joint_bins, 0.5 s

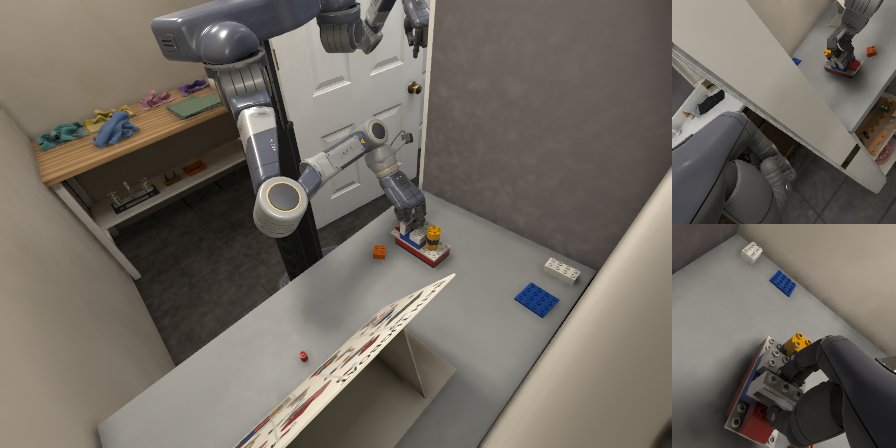R joints 37 60 -106 112 19 -95 99, 434 -114 77, 2 -1 -100, 93 -36 3, 13, tips 16 33 123, 23 61 125, 7 61 123, -10 41 57, -22 41 52. L joints 99 77 -42 123 116 -100 -10, 282 301 349, 1 0 -100, -77 64 0, 0, tips 21 -44 80, 17 -48 125, 6 -43 75, -10 -41 66, -23 -38 59. Torso joints 655. Base. Camera 649 -700 651, -45 58 -67, 85 51 -13

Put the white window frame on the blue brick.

126 133 132 132 134 124 128 67 128 127 128 128 129 128 127 131 129 128 129 132 129 126 131 128 127 128 128 128 128 128 0 128 128 128 128 128 128 128 128 128 128 128 128 128 128 128 129 128 128 128
